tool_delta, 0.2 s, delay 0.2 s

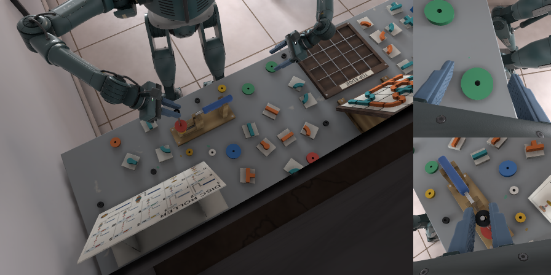R -116 770 369, 70 72 4, 5 0 -100, 19. L 258 926 671, -70 71 -9, -12 0 99, 73. Base. Camera 981, -2 94 34, 100 2 0

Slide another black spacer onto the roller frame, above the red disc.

R491500509500500500491 L497500503 B500500500
